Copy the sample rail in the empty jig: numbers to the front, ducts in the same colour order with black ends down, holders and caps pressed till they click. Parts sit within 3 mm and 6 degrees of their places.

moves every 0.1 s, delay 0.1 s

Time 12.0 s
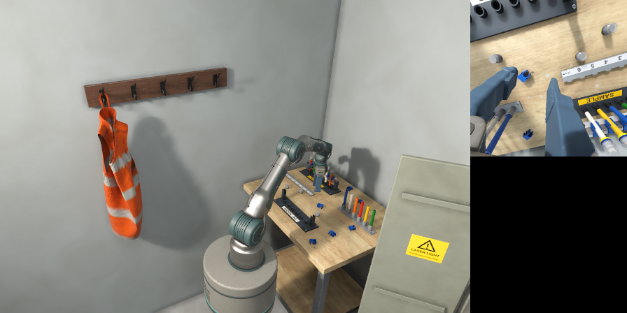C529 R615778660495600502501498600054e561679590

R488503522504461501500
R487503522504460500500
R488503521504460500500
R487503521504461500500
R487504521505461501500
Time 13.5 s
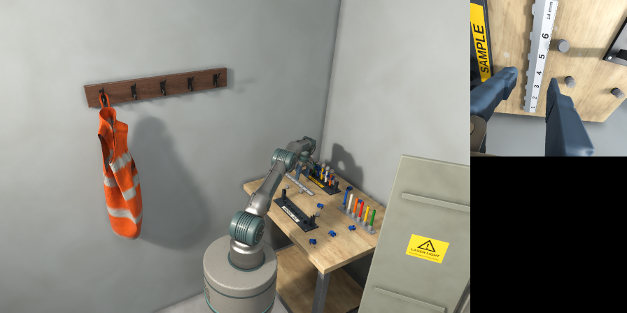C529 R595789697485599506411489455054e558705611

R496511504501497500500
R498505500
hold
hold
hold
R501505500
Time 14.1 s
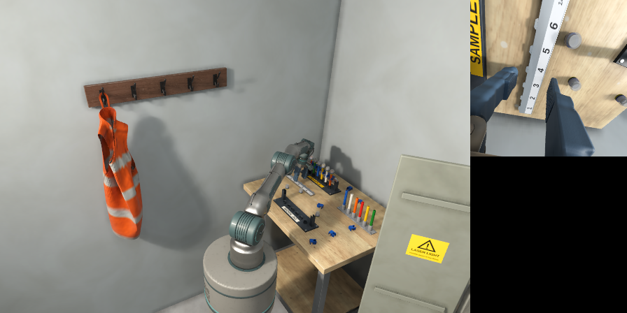C529 R594793699484599507414490451054e558711614

R502512501501501500500
R502519500
R502519500
R500516499
R499510499
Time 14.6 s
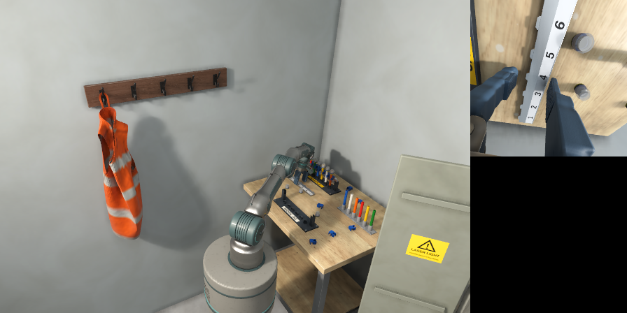C529 R595801700484598507413490451054e559715615

R499503498
hold
R499501498
R498501498500500500490
R498501498500500500490
R498501498500500500490
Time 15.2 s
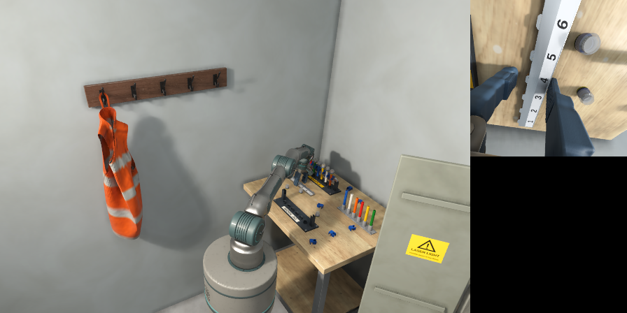C529 R596803700485599508413491451054e559716615

R498501498499500501460
R498501498500500501460
R499501498500500500490
R498501498500500500490
R498501498500500500490
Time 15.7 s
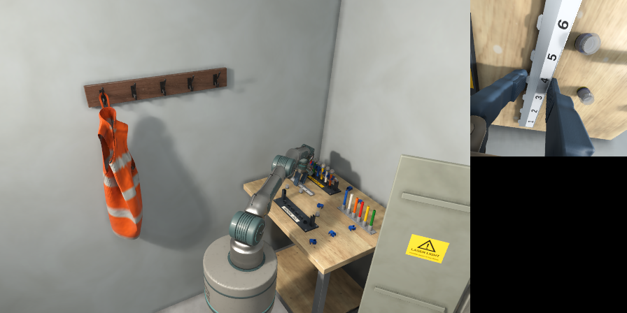C529 R596803701485599508413491451039e559717615

hold
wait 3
R499489497500501501500
R499476494500502501500
R504459480500506500500
R507452463499510499500
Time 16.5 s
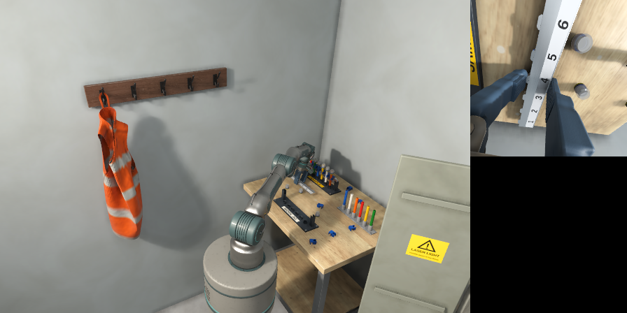C529 R596798699484598508412490453039e559714614

R512458447499514499500
R514472438498515499500
R515485433498517499500
R516491432498518499500
R516495431499519499500
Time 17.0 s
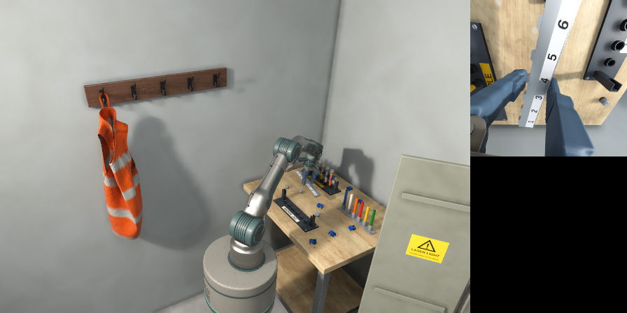C529 R603783672489599510403491478039e558683597

R516496431499519500500
R516497431499520500500
R516497431499521499500
R516497431499521499500
R516496431499521500500
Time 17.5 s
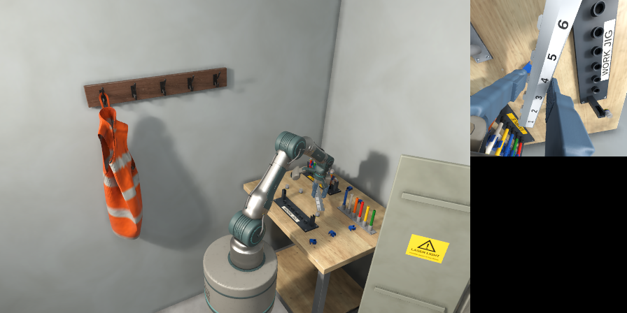C529 R611782637494599513401492513039e558666576

R517497431499521500500
R517497431500521500500
R516497431500520500500
R516498431500519500500
R517501432500518500500
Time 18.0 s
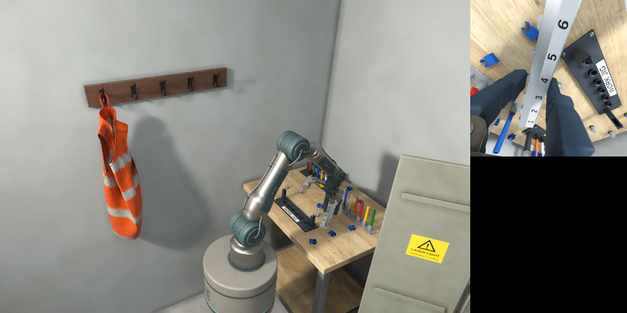C529 R620781603498599515412491547039e557657558

R517504432500517500500
R516513434501516499500
R514522438500515500500
R511534453500512500500
R508540470500508500500
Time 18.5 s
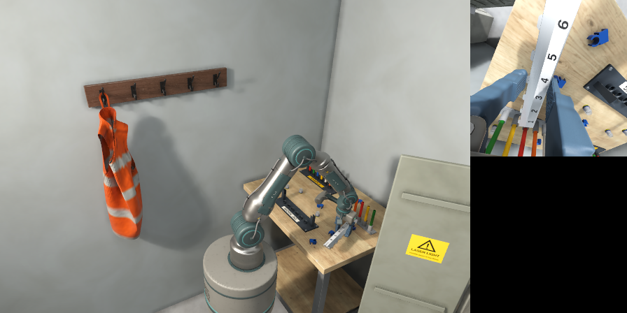C529 R628788571503599517429490570039e561656544

R503535487
R501523496
R500512500499500499500
R500508500500500499513
R499504500500500500500
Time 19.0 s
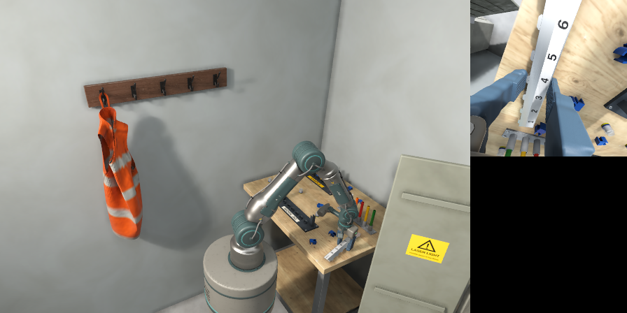C529 R630801566504599517433490573039e570662543

hold
hold
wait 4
R499499501
hold
hold
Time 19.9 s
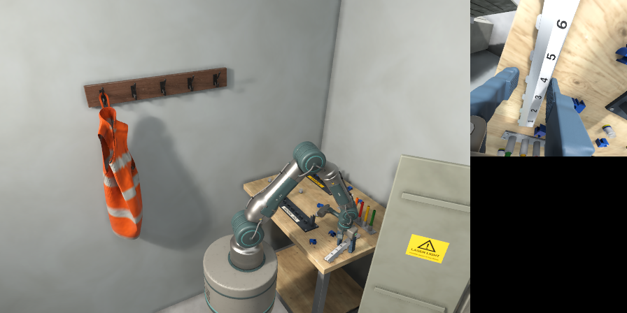C529 R629802566504599517433490573052e571663543

hold
R498499501
R497497502
R497487502
R497475503498500500500
R494463508491500502500
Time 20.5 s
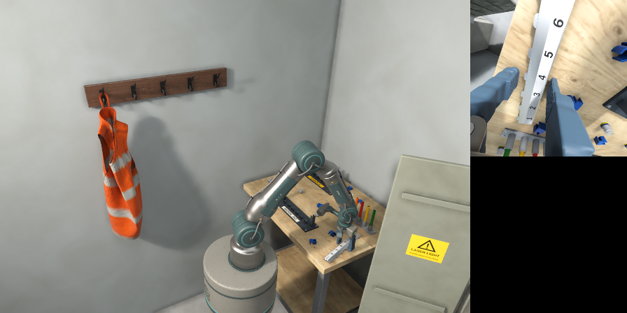C529 R629800567504599517433490573052e570662543

R491459513484500504500
R492469513486500503500
R494484510
R496495504
hold
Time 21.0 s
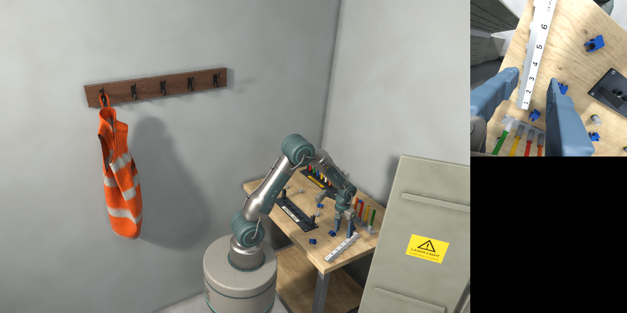C529 R626786572501600500433501574052e560656548

R499498500
hold
hold
B496499500
B484497500
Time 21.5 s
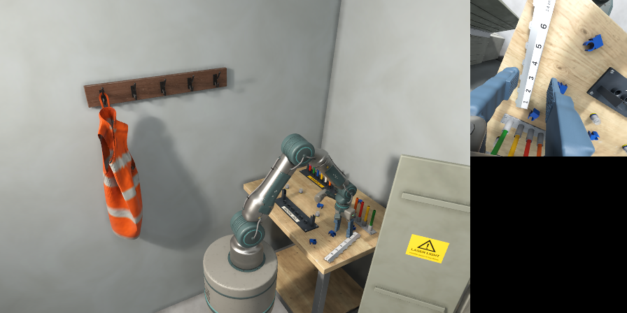C529 R626786572500600500433500574052e560656548

B468493500
B455490500
B450489500
B453490500
B463492500
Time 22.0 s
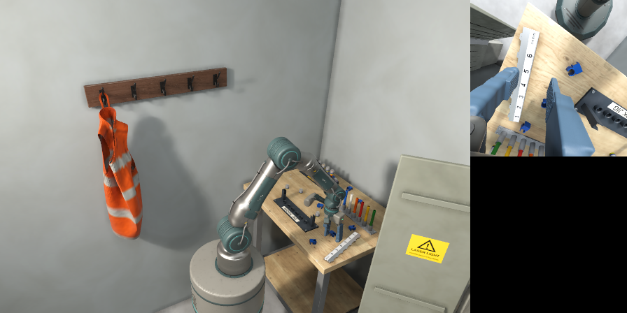C529 R609785563500600500433500574052e545656540

R502501501 B479496500
hold
hold
hold
hold
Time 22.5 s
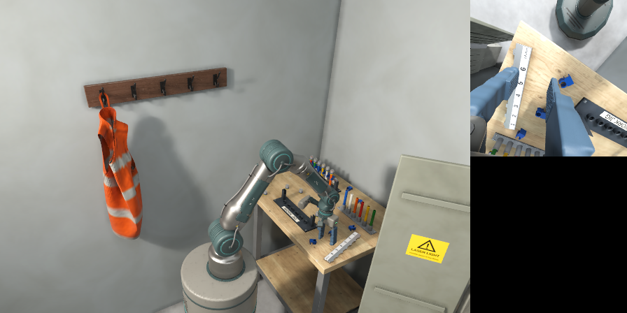C529 R603786559500600500433500574052e537657535

hold
hold
hold
R505496499500503500503
R510493499500509500500
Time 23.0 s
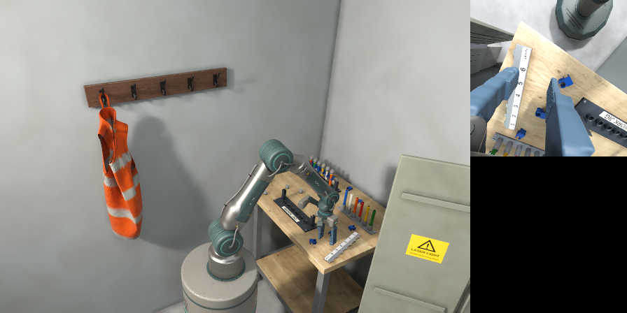C529 R603786559500600500433500574052e537656535

R514494498500521500500
R515497498500532499500
R515498498499538499500
R514498499499539498500
R512499499500540498500
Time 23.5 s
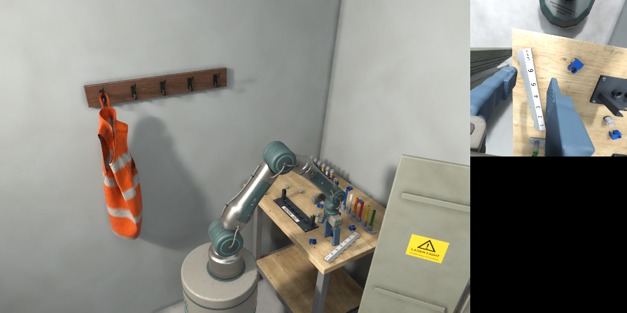C529 R610784559501600499474501597055e540658535

R511499499500540498500
R511499498500540498500
R511500499500540498500
R511500499501540498500
R511499499501539498500
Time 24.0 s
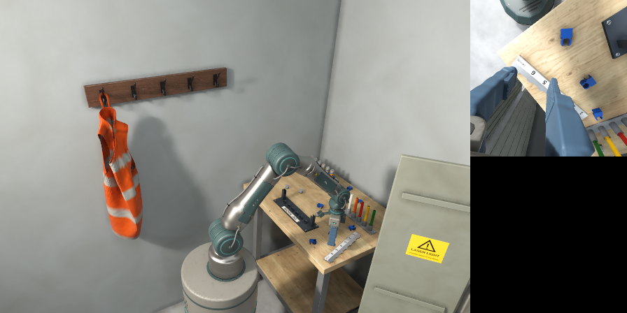C529 R616785559502600497543502590055e544661536

R510499498500539497500
R510500499500540497500
R510501499501540497500
R511501499501540497500
R511500499501539497500
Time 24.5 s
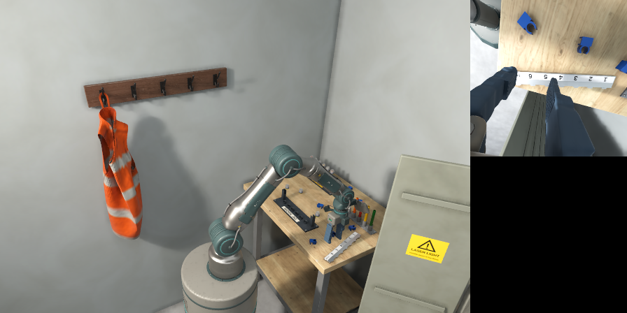C529 R622785558504600496591498541055e547663537

R510500499501539497500
R511501499501540497500
R511502498501540497500
R512503498501540497500
R512504498501539497500
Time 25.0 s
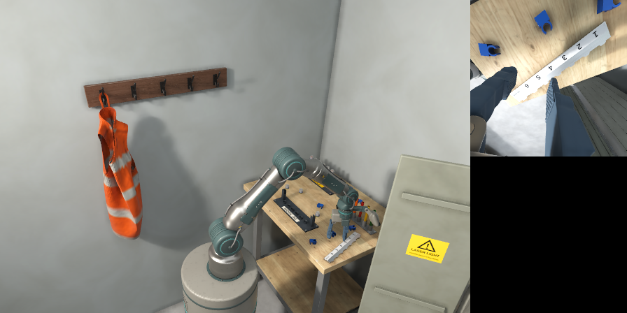C529 R628786558505600494596493473055e551666537

R512505499501537497500
R511507499501534497500
R509512499501523498500
R507515499501511498500
R503512499500503499500
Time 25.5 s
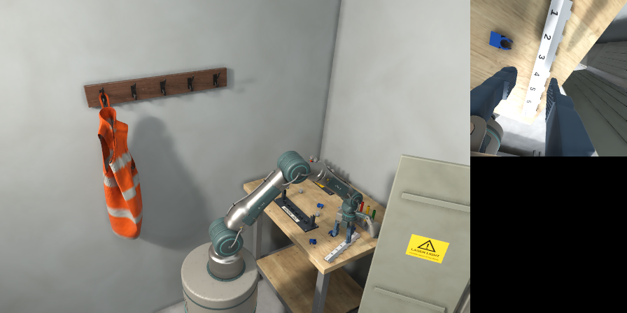C529 R634791557506600493567491427055e556671539

R500505500
hold
R499499500
hold
hold
R500506499
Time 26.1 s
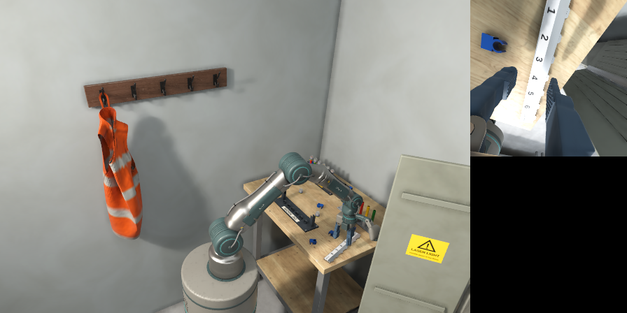C529 R635794557506600493567490426055e557673539

R501514499500499500500
R501520499
R501520499
R499516499
R499511499
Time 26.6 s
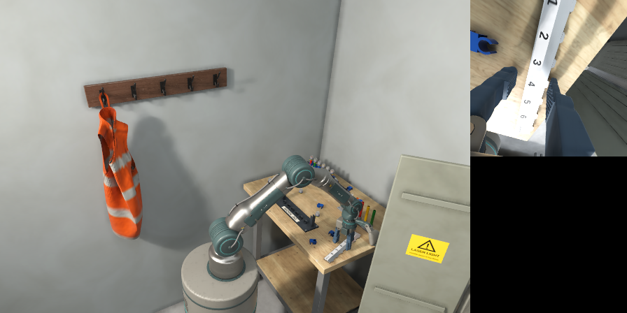C529 R636802557506600493567490427055e561677540

hold
R499503500
R499503500500500499460
R499502500500500499460
R499502499499500499460
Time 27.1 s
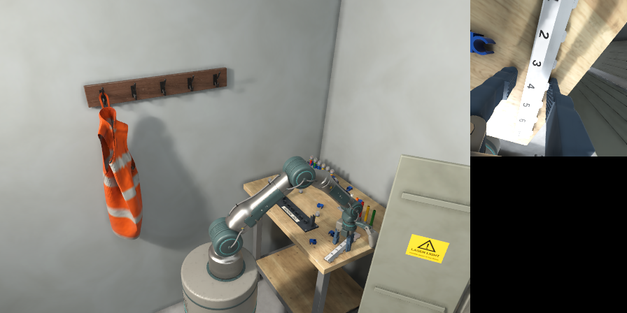C529 R635803557506600494567492426052e562678540

R501502498499500499460
R500502498499500499500
hold
hold
hold
R498492501
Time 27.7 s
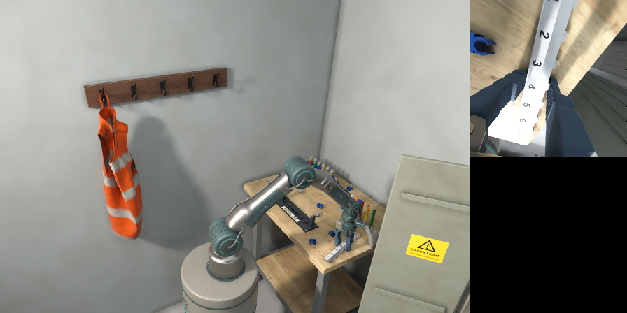C529 R636803557506600494567492426039e562678540

R495481505500499498500
R487468518503494494500
R479462530507489489500
R476463537510485482500
R477469537512482478500
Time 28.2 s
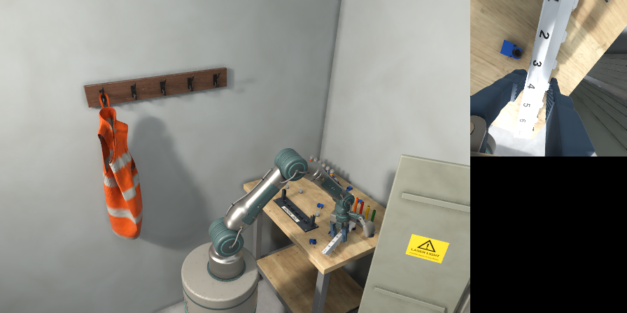C529 R630792565517598501573488433039e553669540

R479474534511481475500
R481476532509482474500
R482477530505483472500
R482478530503484471500
R481478531500485470500
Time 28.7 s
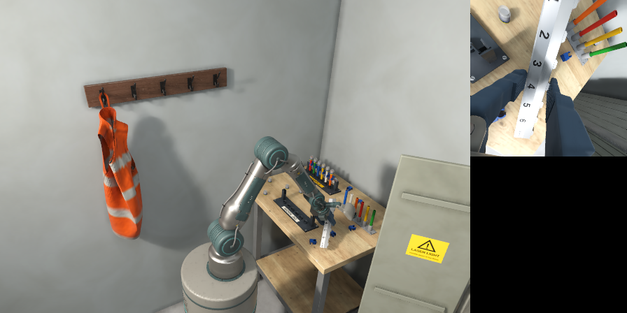C529 R620780581554580526580460454039e533655538

R481477532498486470500
R482477529496487469500
R482477528494488469500
R481477527493490469500
R480477527492491469500
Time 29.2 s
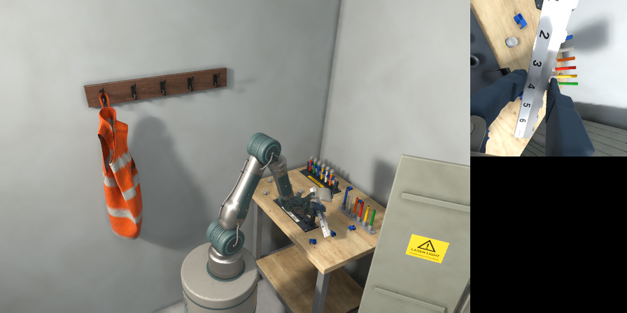C529 R611769596581545538556421475039e526654546

R479477528491493468500
R478477530491494468500
R476476533491495468500
R473477536493496469500
R467485543496497478500
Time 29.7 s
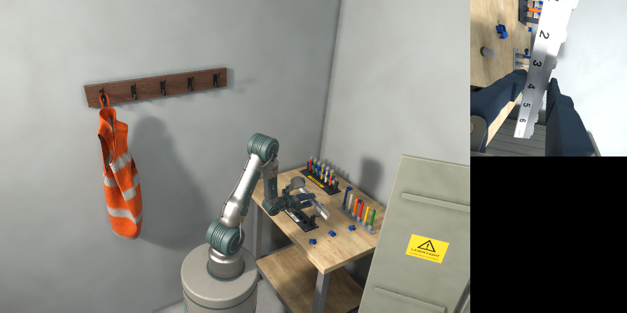C529 R600758611590504543507400494039e527662564

R464498547498498489500
R469517540500499496500
R478535527
R490539513
R496530504
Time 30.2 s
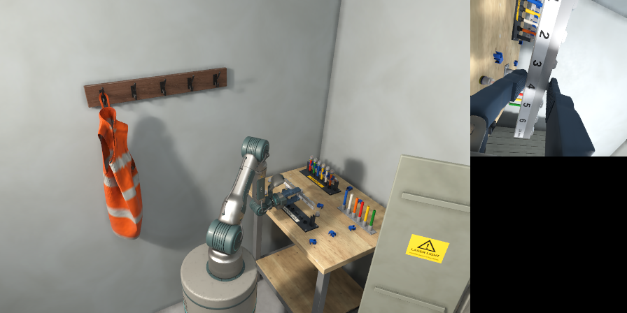C529 R585765630589490545491400496039e521676585

R499516499
hold
R500500499
hold
hold
hold
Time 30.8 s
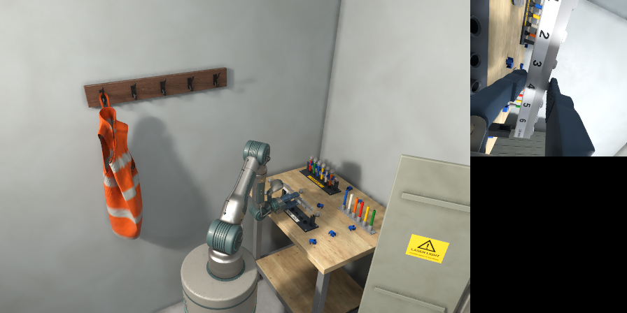C529 R585771631589491545492400496039e523684591

hold
hold
hold
R499498498
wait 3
R501499498
R501501498500499499500
R502502497500498499500
R502502498500498499500
R501501498
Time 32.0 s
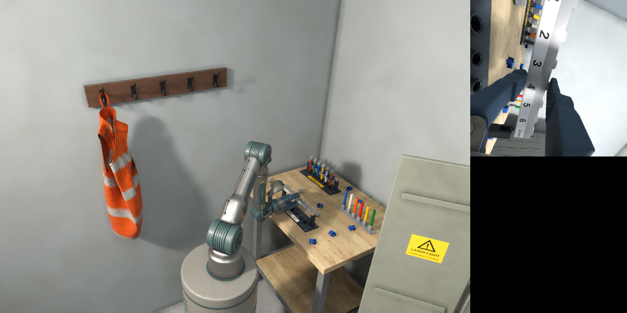C529 R586772630588490547491400496039e524685591

R499499499500499500500
hold
hold
hold
R500499500500501501500
R500499500500502502500
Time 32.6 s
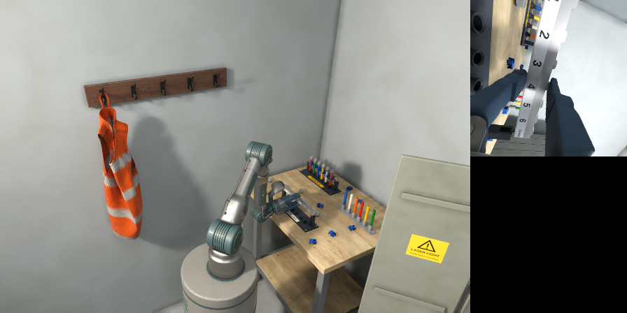C529 R586773630587490548491400496039e525685591

hold
R499498500
hold
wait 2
R500498499
hold
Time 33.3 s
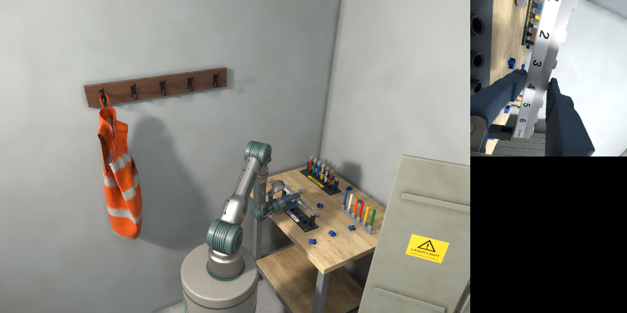C529 R586773631588492546493400496039e524684591

hold
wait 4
R500501498500501500500
R500504498
R500506498
R499505499
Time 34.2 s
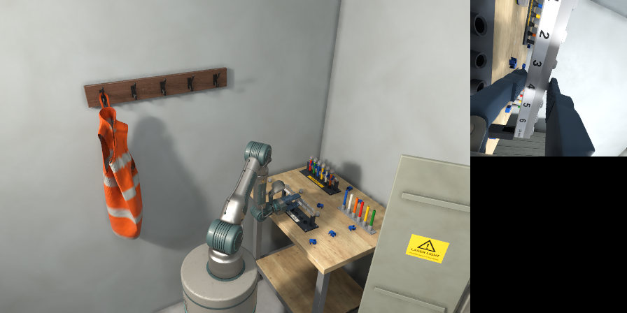C529 R587774630589492546493400496039e524685592

R499503499
hold
R499499498
hold
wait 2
R499504499
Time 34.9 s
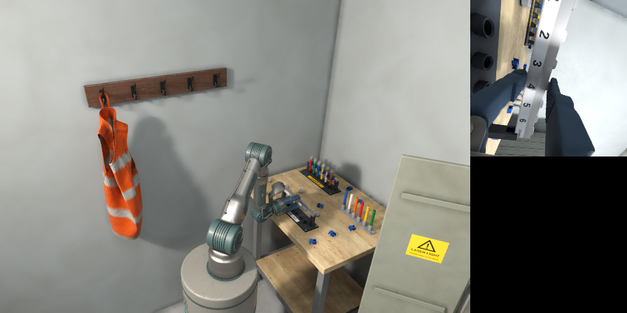C529 R587776630588492546493400496039e525687593

R499509499
R499510499
R499507499
R499503498500500500500
R499502498500500500510
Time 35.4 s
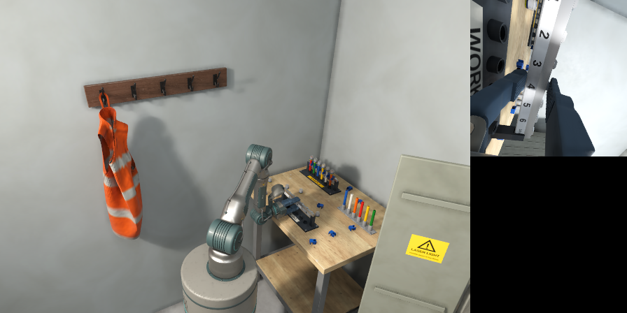C529 R587780631589492546493400496039e526691595

R499500498500500500507
R499500499
hold
hold
hold
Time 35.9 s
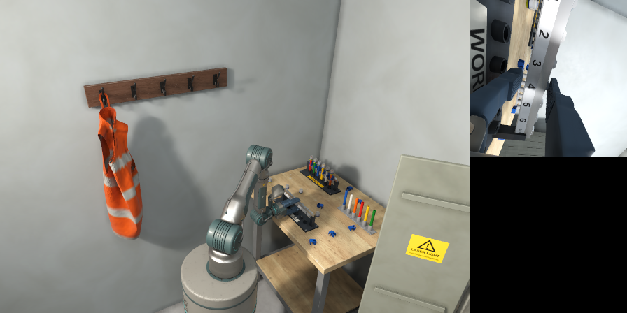C529 R587780630589492546493400496046e526692595

R499498499
R498497498
R490496494
R483495491498500500500
R484492492490499502500
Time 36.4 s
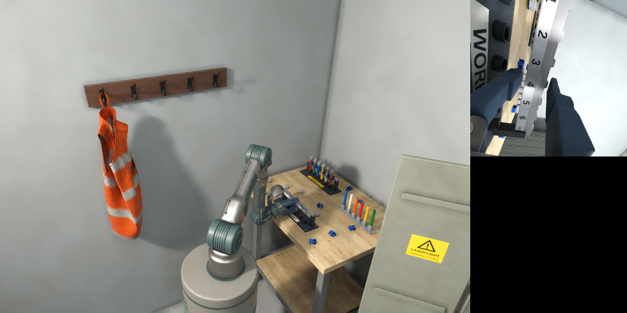C529 R584780629589492546493400497046e525691595

R492489495480498505500
R498489497473495506500
R499493498470493506500
R500497499469491505500
R500497500469489504500
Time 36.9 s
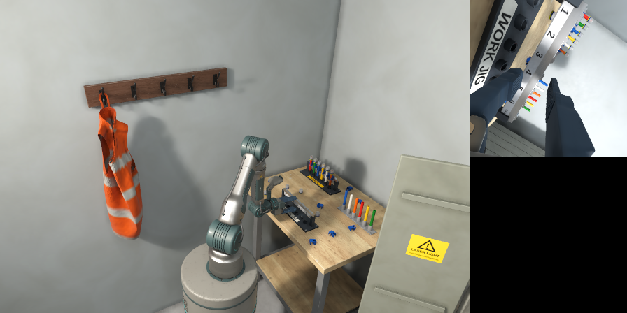C529 R581777628585518550499407536046e520674584

R500497499470486503500
R500496498471485502500
R500497497471483501500
R499497498472482501500
R500498497473481500500
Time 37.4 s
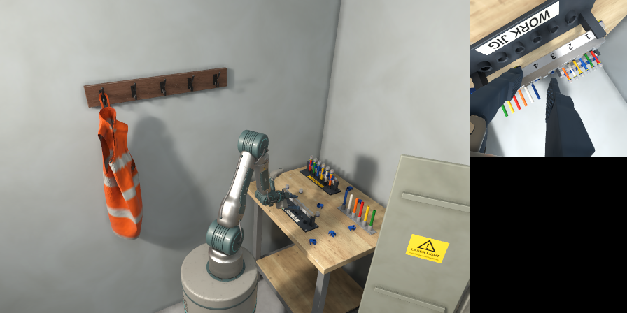C529 R582776627571547552486437576046e517659565

R500497498475479500500
R500498498476478499500
R500497497476477499500
R499498497477476499500
R499497497478476499500
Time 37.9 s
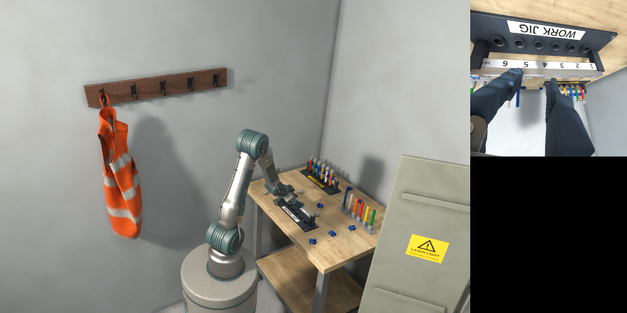C529 R582776627553568550453474585046e515653554

R499498497479475499500
R499498497479474499500
R500497496480474499500
R499497497481474500500
R498497498482473501500
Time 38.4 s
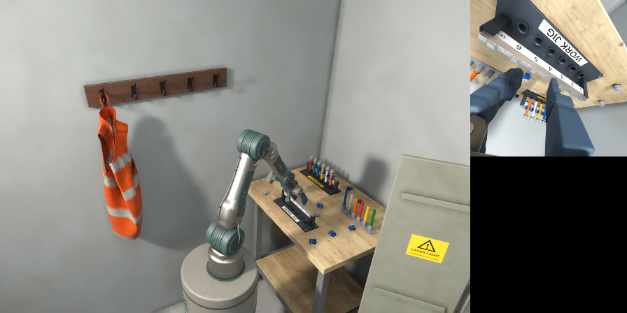C529 R582775625534584541420504559046e516651550

R499497497482472501500
R500497496482472501500
R500497495483472502500
R500497495483472502500
R500497495484472503500
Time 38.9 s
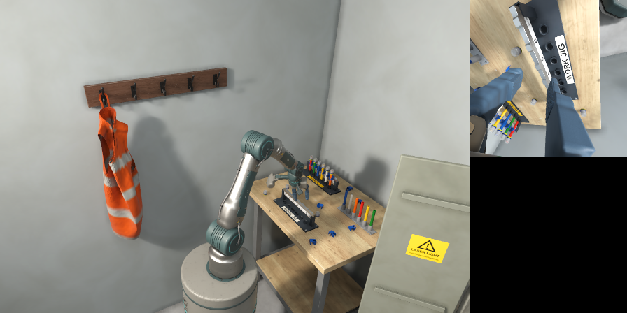C529 R582774624515595526401513511046e520654552

R500497496485472504500
R500497496485473504500
R501496495486475504500
R502496495489479504500
R505498494493487503500
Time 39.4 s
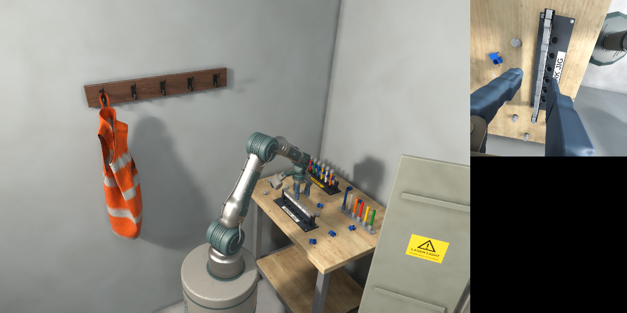C529 R583773623502600504408503462046e526659559

R507499494
R504499496499499500500
hold
hold
hold
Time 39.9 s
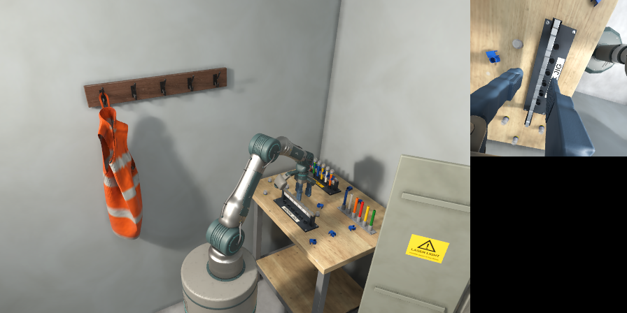C529 R585773621500600500411500454046e528661561

hold
B502502500
B507509500
B515518500
B524528500
B531537500
